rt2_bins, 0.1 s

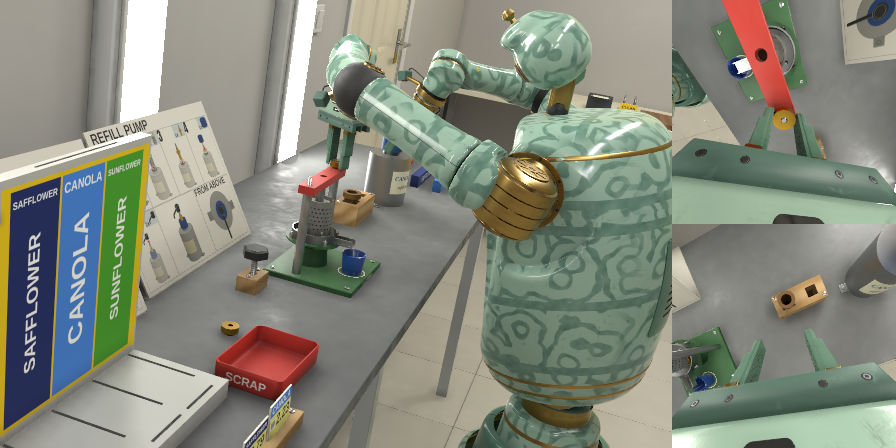R 515 -288 213, 42 -2 -91, -5 -100 0, 56. L 544 -56 208, -1 0 -100, 92 -40 -1, 29. Base. Camera -173 1468 639, 40 -86 -32, -88 -46 15

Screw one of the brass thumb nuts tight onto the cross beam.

0 128 128 128 128 128 128 125 128 128 128 128 128 111 206 128 128 128
